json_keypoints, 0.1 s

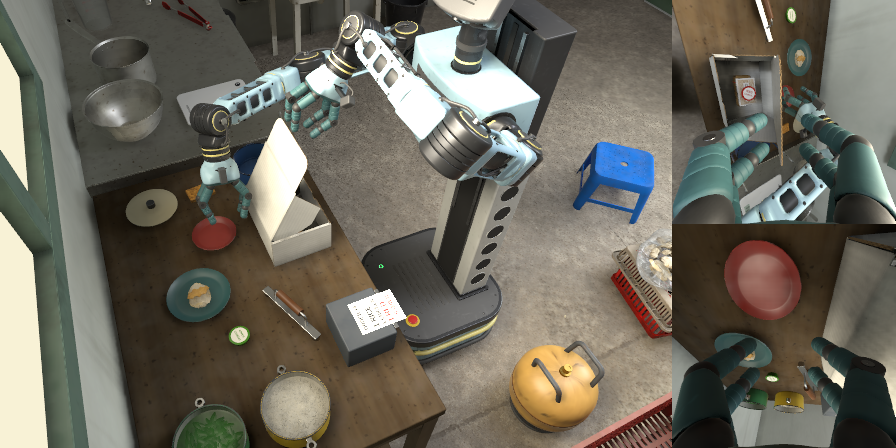R 645 -6 111, 10 41 -91, -99 3 -10, 56, tips 19 -36 131, 19 36 131, -19 36 131, -19 -36 131. L 450 4 319, 60 1 -80, 80 1 60, 34, tips 19 25 131, 19 -25 131, -19 -25 131, -19 26 131. Base. Camera 722 821 1012, -25 -59 -77, -92 39 0
{"right": {"points": [633.5, -54.3, 220.2, 683.4, -6.8, 114.8, 607.5, -4.5, 107.5], "thumb": [18.6, -36.1, 131.1], "index": [18.6, 36.4, 131.4], "middle": [-18.6, 35.7, 131.3], "ring": [-18.6, -35.8, 130.8]}, "left": {"points": [378.9, 3.2, 415.0, 472.2, 4.4, 334.8, 428.7, 4.0, 302.5], "thumb": [18.6, 25.2, 131.0], "index": [18.6, -25.2, 130.9], "middle": [-18.6, -24.7, 131.1], "ring": [-18.6, 25.5, 131.2]}, "base": [0.0, 0.0, 0.000]}

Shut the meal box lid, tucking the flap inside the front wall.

{"right": {"points": [633.1, -54.3, 219.7, 683.3, -6.9, 114.3, 606.9, -4.6, 106.9], "thumb": [18.6, -36.8, 130.4], "index": [18.6, 36.5, 131.3], "middle": [-18.6, 36.7, 131.1], "ring": [-18.6, -36.7, 131.5]}, "left": {"points": [379.1, 2.5, 414.3, 472.3, 3.8, 334.0, 429.0, 3.4, 301.9], "index": [18.6, -25.3, 130.9], "middle": [-18.6, -24.8, 131.0], "ring": [-18.6, 25.1, 131.2]}, "base": [-0.1, 0.0, 0.000]}
